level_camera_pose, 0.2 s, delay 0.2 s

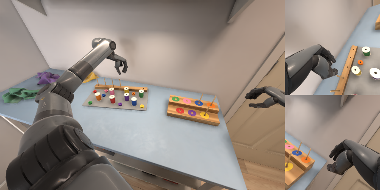R 526 367 396, -18 87 47, 7 -46 88, 23, tips 17 27 123, 25 66 125, 6 66 125, -14 67 121. L -145 377 703, 0 100 -1, -69 -1 -72, 20, tips 17 -29 124, 25 -65 125, 6 -65 125, -13 -40 66. Base. Head 41 40. Camera 547, 0 64 77, 100 0 0
R631592349482587547507454588023t500500500i500500500m500500500r500500500 L464594426500600499431499428020t500500500i500500500m500500500r500500500 B500500500 E500500

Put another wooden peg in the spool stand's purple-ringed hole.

Rr499500500 L457603428500600499431499427020m500499500
